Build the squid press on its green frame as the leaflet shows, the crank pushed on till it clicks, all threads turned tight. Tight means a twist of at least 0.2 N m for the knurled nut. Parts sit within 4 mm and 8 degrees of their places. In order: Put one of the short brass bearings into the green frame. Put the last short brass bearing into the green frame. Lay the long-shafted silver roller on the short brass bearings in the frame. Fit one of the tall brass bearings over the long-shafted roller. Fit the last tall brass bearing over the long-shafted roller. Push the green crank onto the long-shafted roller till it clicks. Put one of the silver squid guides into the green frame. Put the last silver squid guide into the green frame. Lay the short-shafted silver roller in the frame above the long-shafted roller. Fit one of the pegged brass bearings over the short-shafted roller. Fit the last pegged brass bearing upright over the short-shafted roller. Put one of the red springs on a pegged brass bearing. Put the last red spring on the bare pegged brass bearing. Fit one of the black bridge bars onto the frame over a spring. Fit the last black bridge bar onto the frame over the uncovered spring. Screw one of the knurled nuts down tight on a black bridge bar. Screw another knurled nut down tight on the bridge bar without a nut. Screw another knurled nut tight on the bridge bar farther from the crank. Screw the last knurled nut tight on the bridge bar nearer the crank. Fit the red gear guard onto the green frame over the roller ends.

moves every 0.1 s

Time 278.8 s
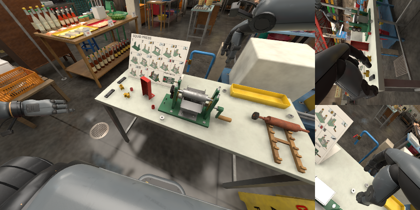C550 R574550356500600499526501597052t517512623i527581625m506581625r484581621e607497249 L386605331517574565402521501028t517484624i526424625m506456575r487460567e394595229 E514550

L502491502
L505483506500499500500t500497500i500503500
L514483517497494501500t500495500i500505500
L523489528495489501500t500495500
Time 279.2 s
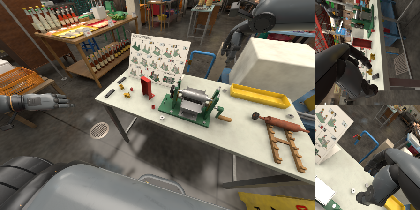C550 R574550356500600499526501597052t517512623i527581625m506581625r484581621e607497249 L390600336512576564402520495023t517481624i526427625m506456575r487460567e393594231 E514550

L531495536494486501500t500495500i500505500
L534498540493485501500t500496500i500504500
L534499541493485500500t500499500i500502500e490491520
L534500542493484500500t500493499i499507499m500500499r500500499
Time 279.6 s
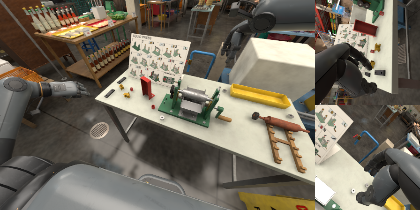C550 R573550356500600499526501597052t517512623i527581625m506581625r484581621e607497249 L403599353498583556406518471017t517477624i525431625m506456575r487460567e390592238 E514550

L534500542493484500500t500499500i500502500m500500501r500500501
L535499542494484499500t500493499i499507499m500500499r500500499
L535499543494485499500t500501500i500497500m500500501r500500501
L534499543494485498500
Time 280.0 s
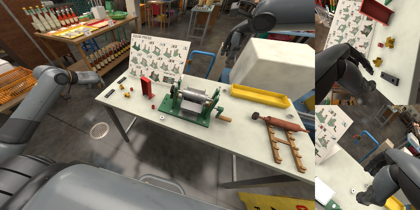C550 R573550356500600499526500597052t517512623i527581625m506581625r484581621e607497249 L417599371488588546415514449011t517473623i525435624m506456575r487460567e386586253 E514550

L533500543494484498500
L533500542494484498500
L532499541494485497500
L529499537495487497500
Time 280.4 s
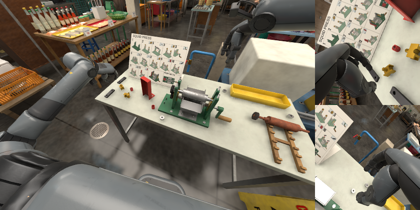C550 R574550356500600499526500597052t517512623i527581625m506581625r484581621e607497249 L431599388482593533429511430015t517475623i525432624m506456575r487460567e389582275 E514550

L522500529496490498500
L515500519498493499500
L507500509499496499500
L502500503
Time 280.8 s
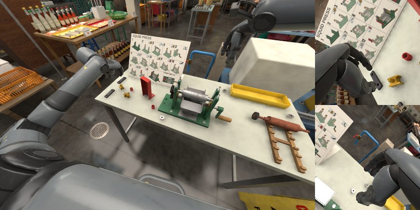C550 R573550356500600499526501597052t517512623i527581625m506581625r484581621e606497249 L436599395481594528436510424015t517475623i525432624m506456575r487460567e395582286 E514550

hold
hold
L500507499
L500515499
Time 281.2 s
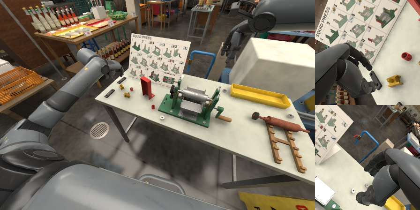C550 R573550356500600499526501597052t517512623i527581625m506581625r484581621e606497249 L436601395481594528436510424015t517475623i525432624m506456575r487460567e395583286 E514550

L500525499
L499530500
L500528500
R501500500 L501522500
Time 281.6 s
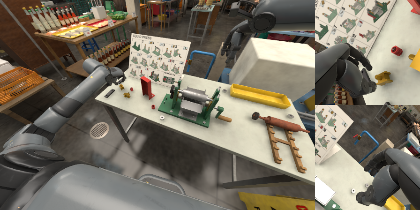C550 R574550356500600499526501597052t517512623i527581625m506581625r484581621e607497249 L436612395481594528436510424015t517475623i525432624m506456575r487460567e396587283 E514550

L501517500
L500512500
hold
L500502500
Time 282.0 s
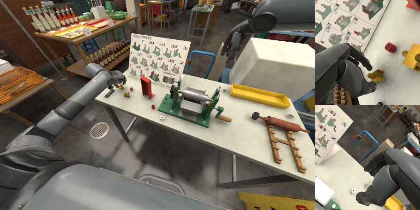C550 R574550356500600499526501597052t517512623i527581625m506581625r484581621e607497249 L436617395481594528436510424015t517475623i525432624m506456575r487460567e397589282 E514550

R499500500 L499500500
hold
Lt500498500i500501500
Lt500495500i500503500
hold
Lt500496500i500503500
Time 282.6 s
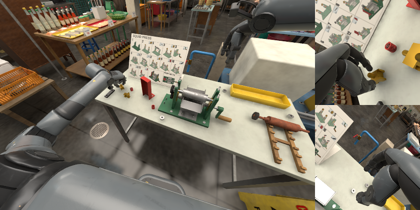C550 R573550356500600499526501597052t517512623i527581625m506581625r484581621e607497249 L436617395481594529436510424009t517471623i525434625m506456575r487460567e397589282 E514550

Lt500497500i500503500
Lt500497500i500503500
Lt500497500i500504500
Lt500497500i500504500
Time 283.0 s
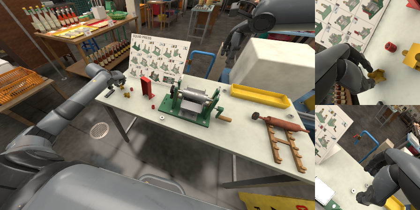C550 R573550356500600499526501597052t517512623i527581625m506581625r484581621e607497249 L436617395481594529436510424003t517467623i525438625m506456575r487460567e397589282 E514550

Lt500497500i500504500
Lt500497500i500504500
Lt500496500i500499500
Lt500498499i500503499r500500499
Lt500492497i499509497m500500497r500500497
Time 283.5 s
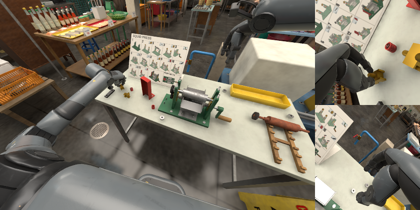C550 R573550356500600499526501597052t517512623i527581625m506581625r484581621e607497249 L436617395481594529436510424000t517465624i525440625m506456575r487460567e397589282 E514550

Lt502488495i499515494
Lt502486495i499514494m500500497r500500497
Lm500500497r500500497
Li499513495m500500497r500500497
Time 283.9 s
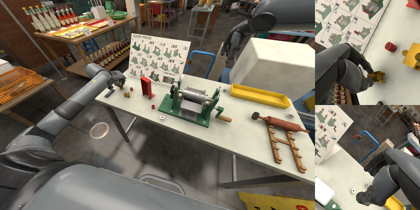C550 R574550356500600499526501597052t517512623i527581625m506581625r484581621e607497249 L436617395481594528436510424000t515464623i524443624m506456571r487460563e397589282 E514550

Lm500500497r500500497
Lm500500497r500500497
hold
Lt505486496m500500497r500499497
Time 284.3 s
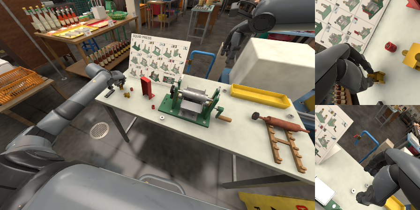C550 R574550356500600499526501597052t517512623i527581625m506581625r484581621e607497249 L436617395481594529436510424000t515464623i524443624m506456567r487460559e397589282 E514550

L501499500
Lm500500497
L501499500m500499498r500499499
hold
hold
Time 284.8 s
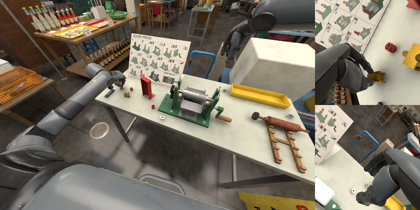C550 R574550356500600499526501597052t517512623i527581625m506581625r484581621e607497249 L436617395481594528436510424000t516464623i524443624m506455564r487458557e397589282 E514550

L500489500
L500478500
L500464499
L501455499
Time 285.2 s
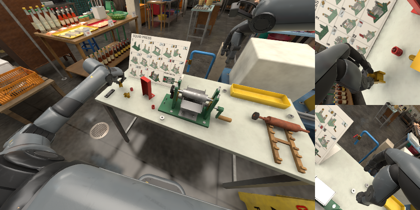C550 R574550356500600499526501597052t517512623i527581625m506581625r484581621e607497249 L436609395481594529436510424000t516464623i524442624m506455564r487458557e396586284 E514550

R500499499 L505449497
L510450495
L523459489500505500500
L535468484500510500500
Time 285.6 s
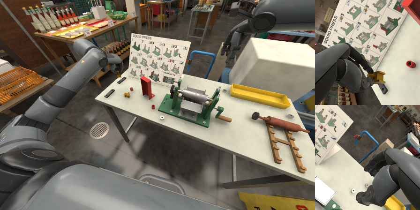C550 R573550356500600499526501597052t517512623i527581625m506581625r484581621e607497249 L442589393482594529434511426000t516464623i524442624m506455564r487458557e395579289 E514550

L543478480500513500500
L546484479500513500500
L546486478500512500500
L547486478499512500500t506486495m500500499r500499499
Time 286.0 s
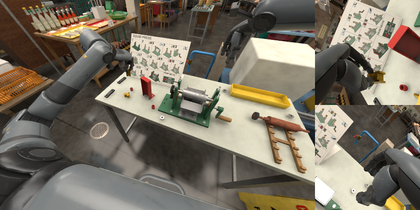C550 R573550356500600499526501597052t517512623i527581625m506581625r484581621e607497249 L461581384487594533421510439000t516464623i524442624m506455564r487458557e397577293 E514550

L546486479499512499500
L547485478500512499500
L546486478500512500500
L547485478500512500500
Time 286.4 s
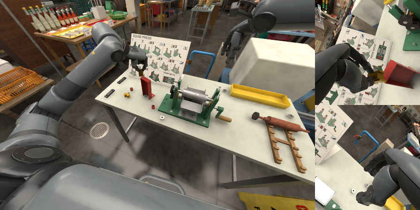C550 R573550356500600499526501597052t517512623i527581625m506581625r484581621e607497249 L481575375493594534412510454000t517464623i524442624m506455563r486457556e403576300 E514550

L547485479500512500500
L546486479500512499500
L546486479500512499500
L546485478500512500500
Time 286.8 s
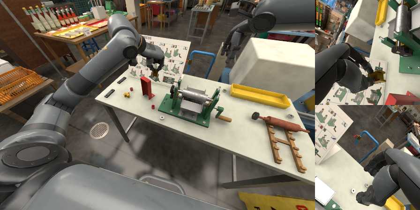C550 R573550356500600499526501597052t517512623i527581625m506581625r484581621e607497249 L502569366499594535405510470000t517464623i524442624m506455563r486457556e413574309 E514550

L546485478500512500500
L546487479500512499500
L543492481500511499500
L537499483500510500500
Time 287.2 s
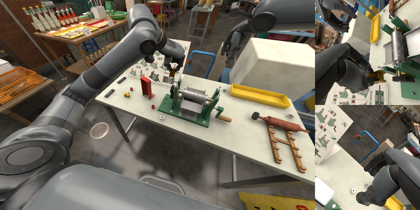C550 R573550356500600499526501597052t517512623i527581625m506581625r484581621e606497249 L519564358505594534402510485000t517464623i524442624m506455563r486457556e425571317 E514550

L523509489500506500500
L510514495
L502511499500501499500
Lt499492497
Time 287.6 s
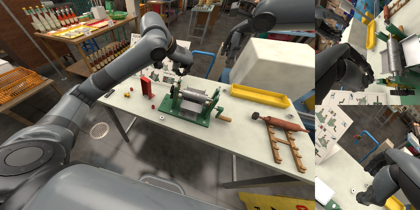C550 R573550356500600499526501597052t517512623i527581625m506581625r484581621e607497249 L528568354507594534401510493000t519458621i524448622m506455563r486457556e429573318 E514550

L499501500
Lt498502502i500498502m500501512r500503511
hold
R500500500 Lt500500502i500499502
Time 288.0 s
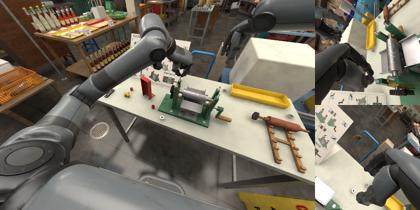C550 R573550356500600499526501597052t517512623i527581625m506581625r484581621e606497249 L528568354508594534401510493000t517460623i524446624m506457572r487460564e428573317 E514550

Lt500499501
Lt500507502i501491503m500499507r500500503
Lt499525503i502479504m500496524r501503516
Lt500539501i503464501m500465545r499483543
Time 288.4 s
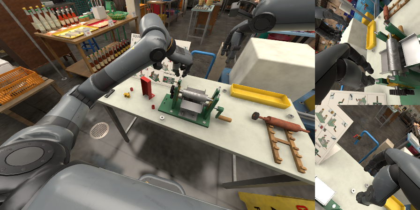C550 R574550356500600499526501597052t517512623i527581625m506581625r484581621e607497249 L528568354508594534401510493006t517468626i525436628m506456584r487462572e428573317 E514550

Lt501541497i504464497m500441540r497451551
Lt501530496m500446522r495437534
Lt500517496r496452511
Li501487497m500489500r498477499
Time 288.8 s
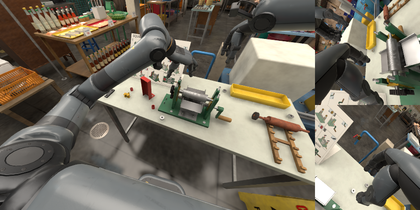C550 R574550356500600499526501597052t517512623i527581625m506581625r484581621e607497249 L528568354508594534401510493092t517510623i528405627m506397625r483403623e428573317 E514550

Lm500495499r499490498
hold
hold
R504503502500497500500 L494497501499498500500
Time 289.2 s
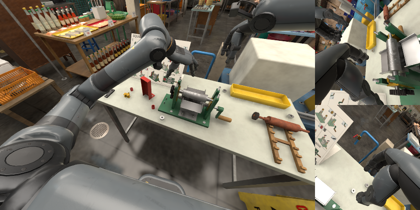C550 R573550356500600499526501597052t517512623i527581625m506581625r484581621e607497249 L528568354508594534401510493096t517513622i529396624m506393624r482393621e428573317 E514550

R509507505500493500500 L485495503498495500500t500491502i500502501m500503501r500503500
R516511509500489500500 L471501506497491501500t500486502i499508501m500509501r501508500
R520515513500485500500 L458508508495487501500t500484501i499511500m500512500r501512500
R522517514500484500500 L451512509494484501500t500488500i499511500m500511500r501512500
